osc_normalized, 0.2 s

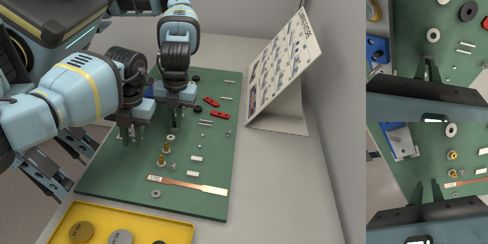R 404 -230 894, 0 -1 -100, 100 0 0, 23. L 480 -86 862, 1 -1 -100, 100 0 1, 11. Base. Camera 633 -755 1385, -15 78 -61, 98 21 3

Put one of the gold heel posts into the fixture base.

[0.000, 0.000, 0.000, 0.000, 0.000, 0.000, 0.59, 0.000, 0.000, 0.038, 0.000, 0.000, 0.000, 1.00, 0.000, 0.000, 0.000]
